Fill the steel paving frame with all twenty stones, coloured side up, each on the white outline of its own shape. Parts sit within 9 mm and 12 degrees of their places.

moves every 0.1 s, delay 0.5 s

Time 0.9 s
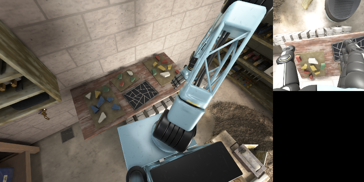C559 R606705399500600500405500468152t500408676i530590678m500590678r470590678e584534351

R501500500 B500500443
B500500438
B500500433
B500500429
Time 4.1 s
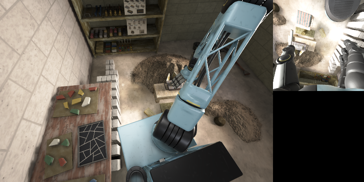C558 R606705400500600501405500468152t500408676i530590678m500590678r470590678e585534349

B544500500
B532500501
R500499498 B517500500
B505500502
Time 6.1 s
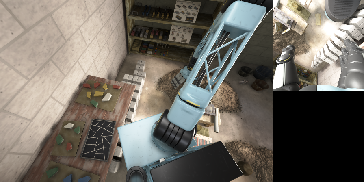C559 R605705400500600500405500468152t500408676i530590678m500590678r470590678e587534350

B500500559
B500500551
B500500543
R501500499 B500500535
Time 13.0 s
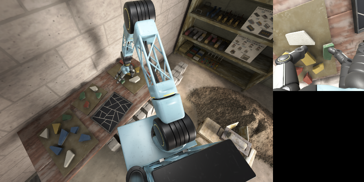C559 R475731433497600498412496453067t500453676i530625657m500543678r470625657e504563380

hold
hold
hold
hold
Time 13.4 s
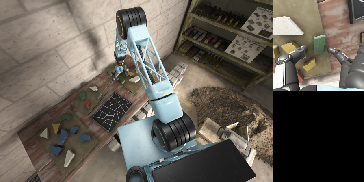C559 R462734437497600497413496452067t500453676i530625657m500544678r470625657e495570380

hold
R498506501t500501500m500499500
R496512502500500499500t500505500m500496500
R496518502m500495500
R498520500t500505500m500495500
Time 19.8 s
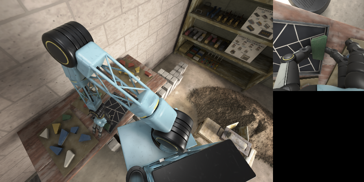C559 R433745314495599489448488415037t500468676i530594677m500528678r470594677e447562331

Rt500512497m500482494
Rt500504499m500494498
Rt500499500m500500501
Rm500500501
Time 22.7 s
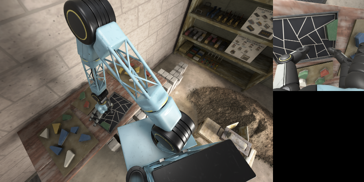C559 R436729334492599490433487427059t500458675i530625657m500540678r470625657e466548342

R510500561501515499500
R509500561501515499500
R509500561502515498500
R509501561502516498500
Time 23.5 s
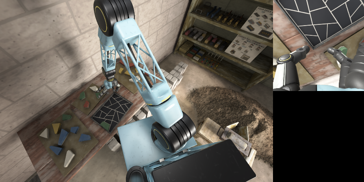C559 R444728391492600496406491467059t500458675i530625657m500540678r470625657e481553361

R509500561501515499500
R510500561501515499500
R509502561501515499500
R508505558501515499500
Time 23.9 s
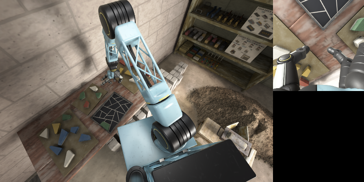C559 R448728418494600498401493490059t500458675i530625657m500540678r470625657e482560367

R508508553501514498500
R506509542501512499500e497534513
R504509531501509500500e497528509
R503507518501505500500e499518506
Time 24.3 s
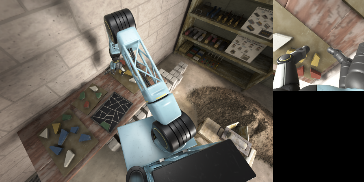C559 R451728445495600500401495513059t500458675i530625657m500540678r470625657e483570374

R501505507501502500500
R501502502
hold
hold
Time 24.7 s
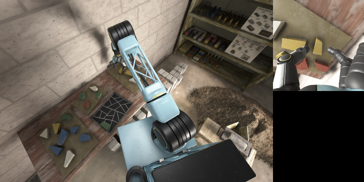C559 R454731464497600500405497530059t500458675i530625657m500540678r470625657e483586381

hold
hold
hold
R500505499t500501500m500499500
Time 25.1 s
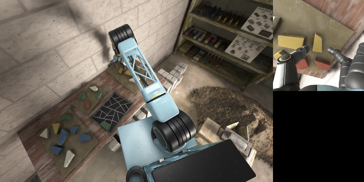C559 R455733469497600501406497535059t500458675i530625657m500540678r470625657e483592383

R500511498t500504500m500496500
R501516498
R501516499500500501500t500504500m500496500
R500514500t500504500m500496500
R500510500t500504500m500496500
R499506500t500504500m500496500
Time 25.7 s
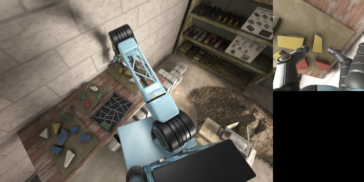C559 R455735469497600501406497535058t500459675i530625657m500540678r470625657e483592383

Rt500504500m500496500
Rt500504500m500496500
Rt500504500m500496500
Rt500504500m500496500
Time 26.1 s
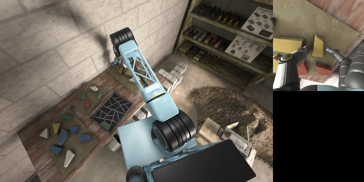C559 R455741469497600501406497535050t500462675i530625657m500536678r470625657e483596385

Rt500504500m500496500
Rt500500501m500496500
Rt500498500m500496500
Rt500502499m500497499
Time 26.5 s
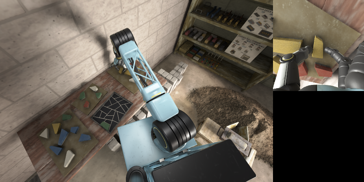C559 R455742469496600501406496535039t500468675i530625657m500530678r470625657e483598385

Rt500509498i500497503m500489497r500497503
Rt500514496i500493506m500482493r500493506
Rt500511497i500493506m500486495r500492507
Rt500511497i500492506m500484495r500492506
Ri500492506r500492506
R500496500t500512497i500492506m500483495r500492506
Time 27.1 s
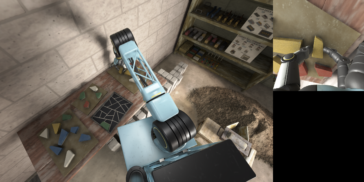C559 R455742469496600501406496535033t500469676i530625657m500525678r470625657e483597385

R500489500i500492505m500483494r500492505
R500480499500501500500i500492505m500482494r500494504
R500473497t500512496
R499474488500504500500t500513496i500494504m500480493r500496502
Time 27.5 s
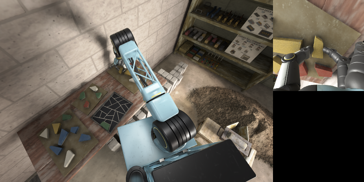C559 R455742469496600501406496535029t500471675i530617664m500524677r470617664e483598385

R497480476500508500500t500514495m500478491r500497502
R495488460499512500500t500515495i500497501r500497502
R493494447499515499500i500500499r500497501
R492498440500516499500i500500499r500499500e476469470
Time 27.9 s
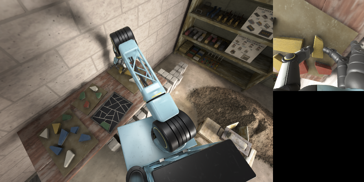C559 R455738468496600501407496535029t500472676i530607671m500524678r470607671e483594384

R492499437500516499500i500496502r500499500e476471468
R492499437499516500500i500494503r500497501e479474469
R493499438499516500500e480477469
R493499438499516499500t500514496i500497501m500481493r500496502e480479469
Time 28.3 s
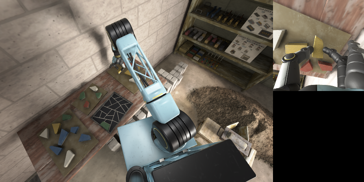C559 R454730458496600501411496545029t500472676i530601674m500524677r470604673e481581378

R491499437499516499500t500513496m500480492r500496502
R491499437500516499500
R492500437499516499500m500477491
R492499437499516500500
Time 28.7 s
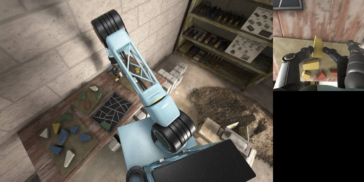C559 R450730432497600502425496566023t500474675i530598675m500521676r470600674e472568365

R492499437499516500500
R492499438499516500500
R492499438499515499500
R492500438500515499500e482492462
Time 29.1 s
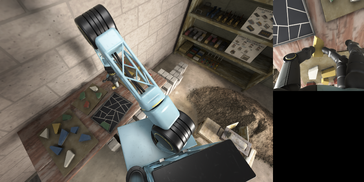C559 R447730405498600503443496582021t500477674i530595676m500522677r470596676e464559351

R492500437500516500500e484493463
R492501439499516500500
R493504443499515500500
R494506451500514500500
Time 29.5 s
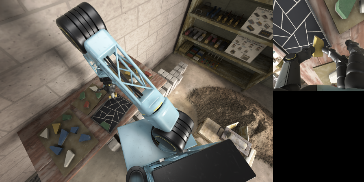C559 R443730377498600503465496594021t500477674i530595676m500521678r470595676e458553338

R495507462499511500500
R497506475499507500500
R499504488499504500500t500511497m500477489
R500502495
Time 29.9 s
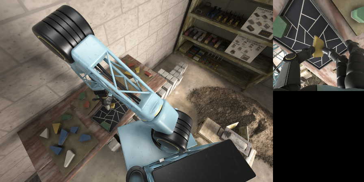C559 R440730351499600503489497599021t500477674i530595676m500521678r470595676e452549322

hold
hold
hold
hold
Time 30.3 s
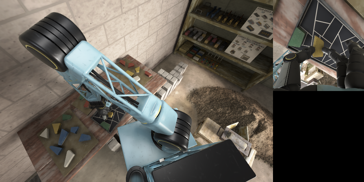C559 R438733334500600503505497600021t500477674i530595676m500521678r470595676e448550316

R500499500
hold
hold
Ri500510495m500476489r500510495
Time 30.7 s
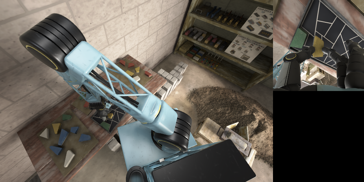C559 R438734332500600502507498600021t500477675i530595676m500521678r470595676e448551317

hold
Ri500510495r500510495
Ri500509494r500509494
Ri500509494r500509494
Ri500509494r500509494
Ri500509494r500509494
Ri500509493r500509493
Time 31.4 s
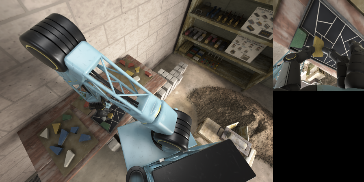C559 R438734332500600502507498600021t500477675i530602673m500521678r470602673e448551316

hold
hold
R500496500
R500492500
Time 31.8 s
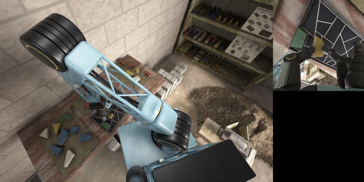C559 R438734332500600502507498600021t500477675i530614665m500521678r470615665e448551316

R501488500
R501487503501500500500
R503489513502500499500
R505492524503500499500
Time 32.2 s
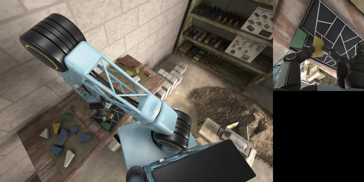C559 R438734332500600502507498600021t500477675i530621660m500521678r470619662e448551317

R508496540504500499500
R512499553504500499500
R514500559505500499500
R513499560505500499500
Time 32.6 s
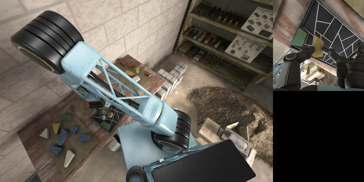C559 R438729333500600503507497600021t500477675i530621659m500521678r470619662e449547312

R513499560505500500500
R513500561506500500500
R514500562506500499500
R513499561506500499500
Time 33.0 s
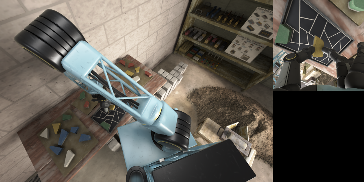C559 R442728352501600508507491599021t500477675i530621659m500521678r470619662e449548314

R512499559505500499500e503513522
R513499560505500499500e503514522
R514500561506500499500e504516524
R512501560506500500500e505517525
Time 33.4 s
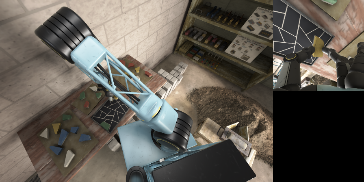C559 R447728379502599516507484598021t500477675i530621659m500521678r470619662e451551325

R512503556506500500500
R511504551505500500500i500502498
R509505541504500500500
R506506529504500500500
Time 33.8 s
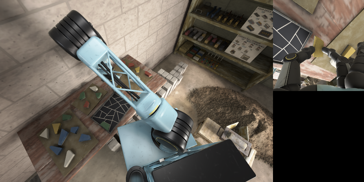C559 R453728405504597523506477597021t500477675i530621659m500521678r470619662e452557335

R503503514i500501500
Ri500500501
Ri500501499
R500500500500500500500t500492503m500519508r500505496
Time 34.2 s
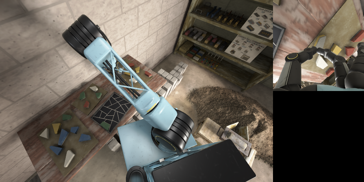C559 R458729429504596529506471595000t500484673i530622658m500503670r470619662e454565345

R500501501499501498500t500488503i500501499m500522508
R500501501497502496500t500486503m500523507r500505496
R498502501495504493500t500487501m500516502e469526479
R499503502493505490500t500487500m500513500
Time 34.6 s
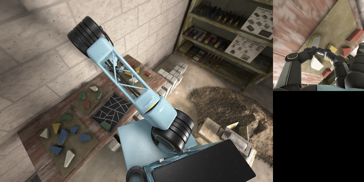C559 R459730435504595532506468595000t500484673i530624657m500503670r470619662e456568350

R499503503492506487500t500490500m500509500
R498503503492507486500r500502498
R498504503491507487500
R499505504491507487500
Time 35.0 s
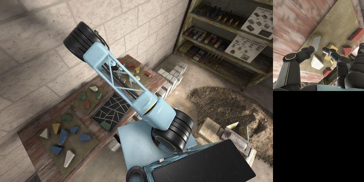C559 R459731435507595530506470595025t500475675i530625656m500523678r470624658e451572347

R500505504491507487500r500503497
R499505502490506487500
R500505502490506488500
R501505503491506489500
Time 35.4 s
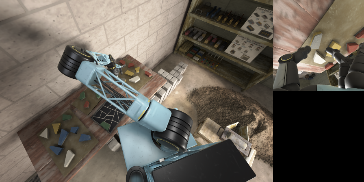C559 R459732436528595515512481597050t500462676i530625657m500536678r470623659e438589338

R501504503492505491500
R500502501494504494500
R500501501497502497500
R500501500498501499500
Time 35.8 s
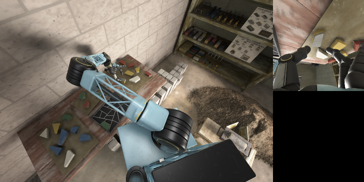C559 R459733437547588498519492598051t500461676i530625657m500536678r470622659e434607341

hold
R500500500500500500500
hold
hold
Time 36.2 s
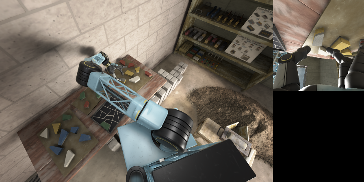C559 R459735437556581486525499597051t500461676i530625657m500536678r470622659e437620348

hold
R501506500t500502500m500498500r500502498
R501513499500501500500t500503499i500499501m500495499
R500519499t500501500i500499500m500499500
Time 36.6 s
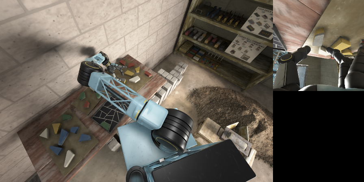C559 R459735437557581485526500597051t500461676i530625657m500536678r470622659e438621349

R500520499t500503500i500499501m500496500
R500517499t500501500i500501499m500501500r500505496
R500512499m500501500
R500507500r500503497
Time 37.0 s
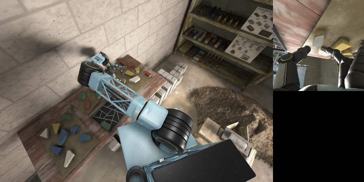C559 R459737437557581485526500597050t500462676i530625657m500535678r470622660e438622349

R500503501
hold
hold
hold
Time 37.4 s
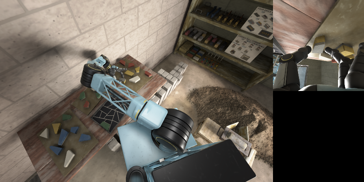C559 R459744437557581485526500596045t500464676i530624657m500532678r470622659e439627351

Rt500503500m500497500
Rt500504500m500496500
Rt500504500m500496500
Rt500504500m500496500
Rt500504500m500496500
Rt500504500m500496500
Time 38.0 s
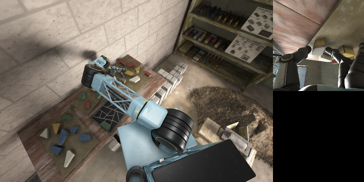C559 R459746437557581485526500596046t500464676i530625657m500534678r470625657e440629351

Rt500504500m500496500
Rt500499500m500496500
Rt500502500i500499501m500495499r500499501
Rt500508498i500494505m500487496r500493506
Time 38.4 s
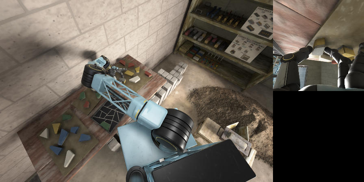C559 R459746437557581485526500596037t500469675i530625657m500529678r470625657e440629351

Rt500515495i500493506m500480492
Rt500515495i500492506m500479492r500492506
Rt500516495i500492506m500478492r500492506
Ri500492506r500492506
Ri500492505r500492505
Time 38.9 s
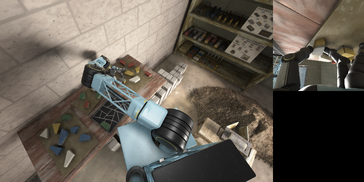C559 R459746437557581485526500596031t500470676i530624657m500525678r470624657e440629351

Ri500492505r500492505
Ri500492505r500492505
R500496500i500492505r500492505
R500491500i500492505r500492505
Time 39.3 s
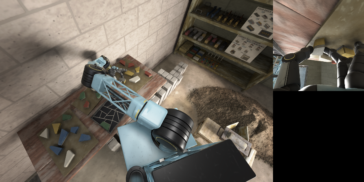C559 R459746437557581485526500596029t500472675i530615665m500524677r470614665e440629351

R501484499500500501500i500492504r500494503
R501479499501498503500
R501478500502494508500e491468486
R501482500503490515500i500497501r500498501e493456486
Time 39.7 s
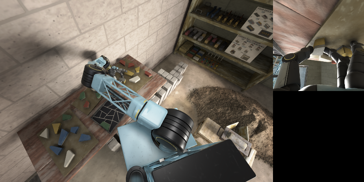C559 R459746437557581485526500596029t500472675i530606671m500524677r470604672e440629351

R503488500503487520500e502445493
R505494500502485523500
R505497501501485523500
R504498501500486521500
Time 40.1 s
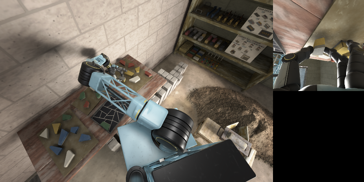C559 R459739437554583487524500597029t500472675i530597675m500524678r470597675e439622350

R503499500498487520500
R503499501497488520500e550465536
R504499502496488520500e548477534
R504499502495487520500e543489532
